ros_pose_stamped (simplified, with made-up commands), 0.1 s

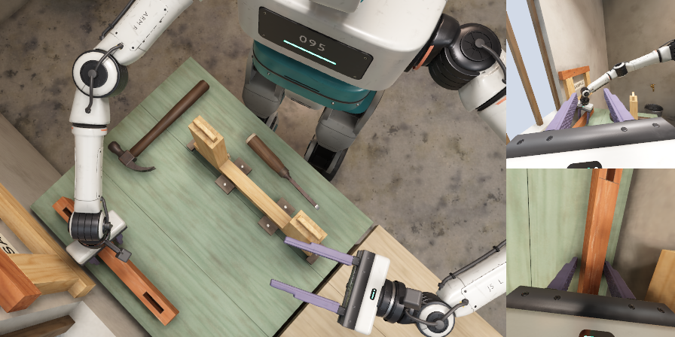R 658 -278 26, 23 -7 -97, 93 -29 24, 64. L 494 120 397, 13 -99 0, -99 -13 0, 64. Base. Camera 513 68 1144, -19 -9 -98, -44 90 0
right_pose: {position: {x: 0.6578, y: -0.2779, z: 0.0264}, orientation: {x: 0.801, y: 0.586, z: 0.071, w: 0.096}}
right_gripper: {position: 0.0638}
left_pose: {position: {x: 0.4938, y: 0.1202, z: 0.3969}, orientation: {x: 0.531, y: -0.467, z: 0.530, w: 0.468}}
left_gripper: {position: 0.0638}
base: {forward: 0.0000, left: 0.0000, turn_left: 0.000}

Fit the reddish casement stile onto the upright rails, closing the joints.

right_pose: {position: {x: 0.6580, y: -0.2782, z: 0.0267}, orientation: {x: 0.801, y: 0.586, z: 0.071, w: 0.099}}
right_gripper: {position: 0.0238}
left_pose: {position: {x: 0.4937, y: 0.1201, z: 0.3969}, orientation: {x: 0.531, y: -0.467, z: 0.530, w: 0.469}}
base: {forward: -0.0001, left: 0.0000, turn_left: 0.000}
